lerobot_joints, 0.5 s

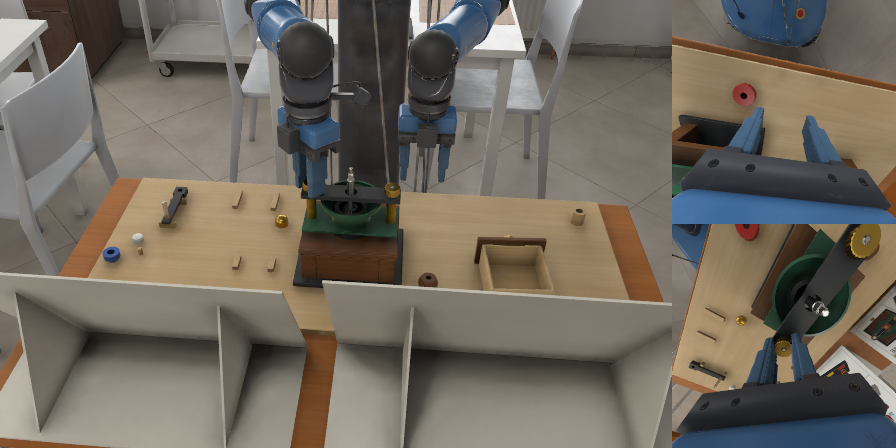R joints -18 19 86 0 -105 65, 527 -69 167, 0 0 -100, 73 68 0, 23. L joints -19 -6 105 0 -99 19, 381 112 100, 0 0 -100, 0 100 0, 55. Torso joints 830. Base. Camera 1393 54 787, -78 -7 -63, -9 100 0
{"right_j1.pos": -18.2, "right_j2.pos": 19.0, "right_j3.pos": 86.1, "right_j4.pos": 0.1, "right_j5.pos": -105.1, "right_j6.pos": 65.4, "right_grip.pos": 25, "left_j1.pos": -19.0, "left_j2.pos": -6.1, "left_j3.pos": 105.2, "left_j4.pos": 0.0, "left_j5.pos": -99.1, "left_j6.pos": 19.1, "left_grip.pos": 59, "t1.pos": 830.4, "forward.pos": 0.0, "left.pos": 0.0, "turn_left.pos": 0.0}

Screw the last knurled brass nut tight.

{"right_j1.pos": -18.1, "right_j2.pos": 18.7, "right_j3.pos": 86.5, "right_j4.pos": 0.2, "right_j5.pos": -105.1, "right_j6.pos": 133.4, "right_grip.pos": 0, "left_j1.pos": -19.0, "left_j2.pos": -6.1, "left_j3.pos": 105.3, "left_j4.pos": 0.0, "left_j5.pos": -99.1, "left_j6.pos": 19.2, "left_grip.pos": 59, "t1.pos": 830.4, "forward.pos": 0.0, "left.pos": 0.1, "turn_left.pos": 0.0}
